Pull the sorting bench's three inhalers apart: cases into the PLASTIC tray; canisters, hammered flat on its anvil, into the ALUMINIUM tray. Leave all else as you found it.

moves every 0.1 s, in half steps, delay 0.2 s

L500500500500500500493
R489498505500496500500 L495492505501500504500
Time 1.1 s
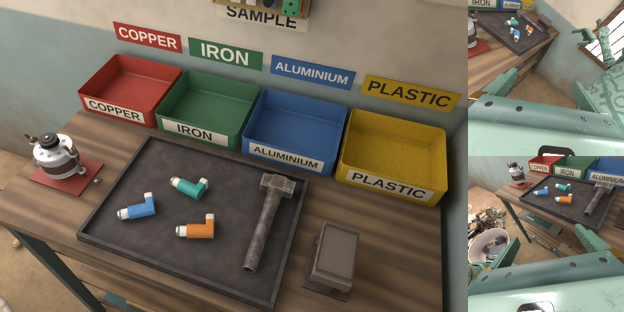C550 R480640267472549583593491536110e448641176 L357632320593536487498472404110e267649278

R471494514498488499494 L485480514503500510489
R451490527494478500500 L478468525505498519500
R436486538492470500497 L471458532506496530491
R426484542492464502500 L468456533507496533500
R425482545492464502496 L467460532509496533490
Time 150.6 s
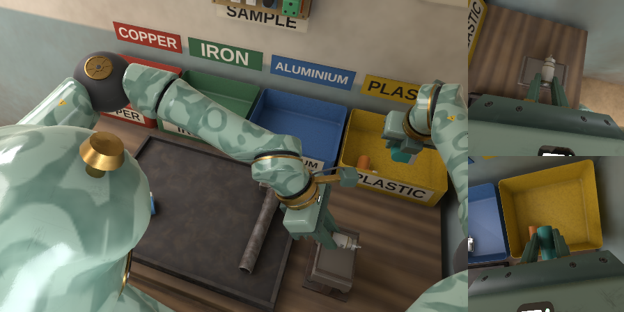C550 R594649383512591540595501469028e576596288 L547649322553582479463500407021e451585359

hold
hold
hold
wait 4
R499510502 L500504500
R497526505 L500510500
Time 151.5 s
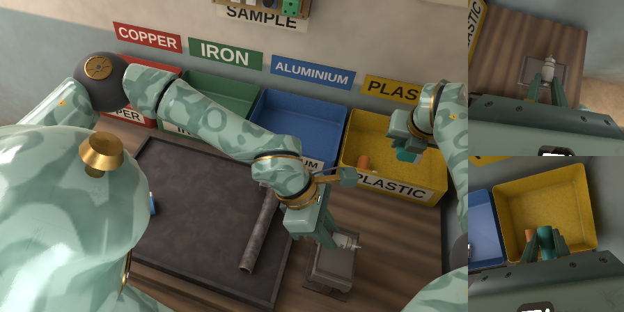C550 R596649383514591539594500466028e575596289 L547649322553582479463500407021e451585359

R498548507 L501518502
R498562509 L501524502
R498562507502502499500 L500524500
R499556502 L498518501502500499500
R498546501 L498512499
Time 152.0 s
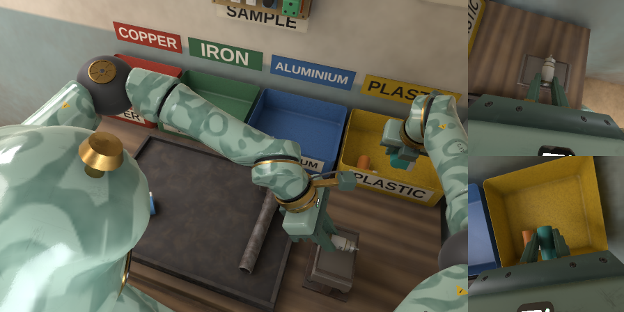C550 R595658384514591539594500466028e574602291 L547653323553582478463500407021e452587360

R500540500 L499506498
R500530500 L500502500
R500520500500500500513 L500500500500500500511
hold
R498500499
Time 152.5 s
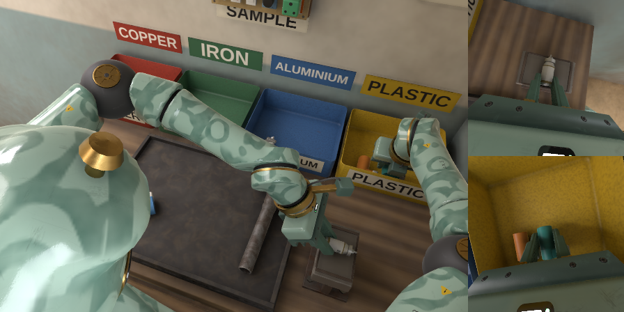C550 R596671385515591540594500465028e573609293 L547656323553582479463501407021e453589360

hold
hold
hold
R500476500 L498484499500498500500
R498450501 L496468501499494498500
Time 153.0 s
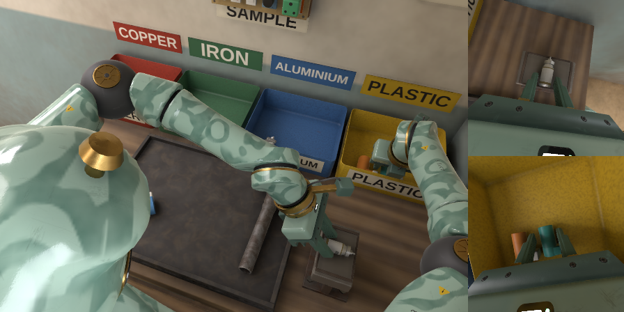C550 R595672385515591540594500465041e573609293 L547656323553582479463501407032e453589360

R494422500 L489466507501484496500
R488402503500500500503 L485476514501476496503
R478394512502498499500 L483488521498472492500e485460498
R468400519502498501500 L484496525495470489500
R461402523504498501500 L483502529495470489500
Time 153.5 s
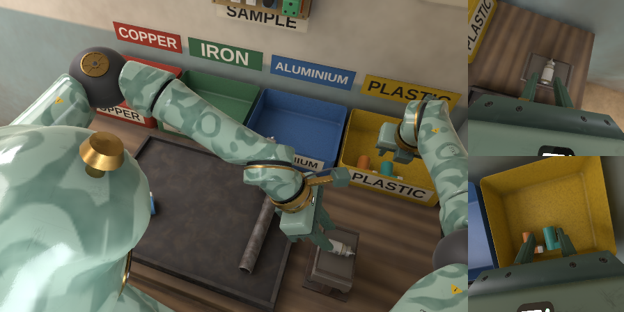C550 R594657386515590540594500465044e574601292 L545650325557581485473501404035e450582360

R458404522506498498504 L481506530497472490503
R456402522506496498500 L481508528499470490500
R457404518508494498500 L478508527501466489500
R464422514507496496500 L475510523503464489500
R477446508503496497500 L477510521504462491503e502506501
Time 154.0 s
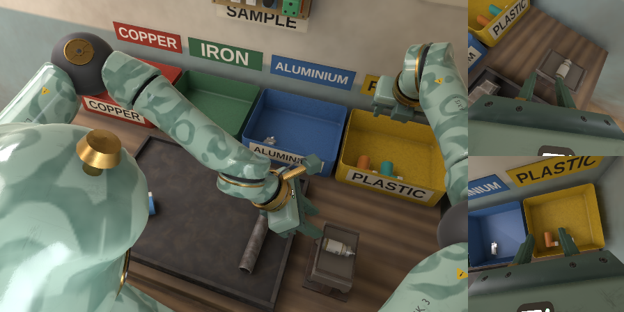C550 R584630391514589544595501468048e569588294 L540651332567574500501500400038e445578362

R489472505501498498500 L478512518502462493500
L477514516503464495500
L475512515501464496500
L474512511499462498500
L473512509499462498500
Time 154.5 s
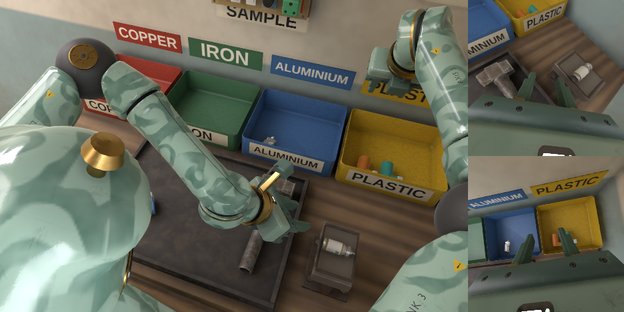C550 R579617393515587548596500470048e566582295 L534655338568569526535501406041e446581362

L475512509500462500503
L473510509498462501500e528494474
L473508509498462501500
L473504507500464500500
L472504505502464499500
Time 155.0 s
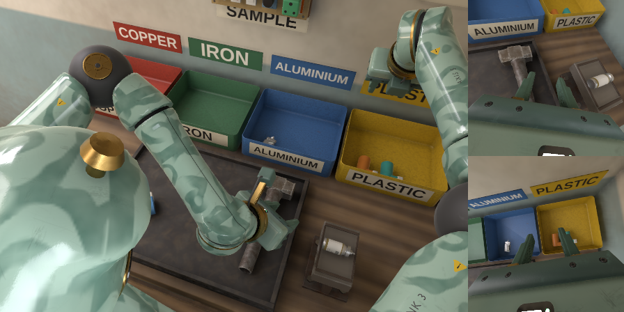C550 R579618393515587548596500470048e566582295 L527658341556568548566499425044e452581358

L472506505502462499500
L472506505502464501500
L477504506502472501500
L483502505502478499500
hold
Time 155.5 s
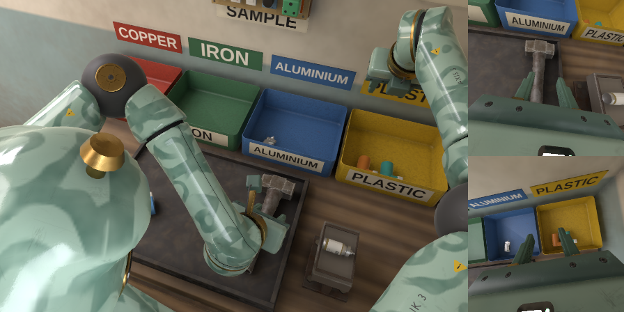C550 R579617393515587548596500470048e566582295 L520660344536567565587500451044e458581351

hold
L498500499
hold
L500502500
L502510506
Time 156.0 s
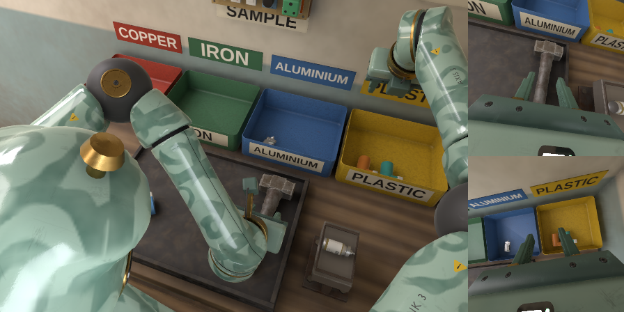C550 R579617393515587548596500471048e566582295 L517660344530567568592500460044e460581350

L503522512
L507538519
L508548523502498499495
L509546525
L508534523500500500500
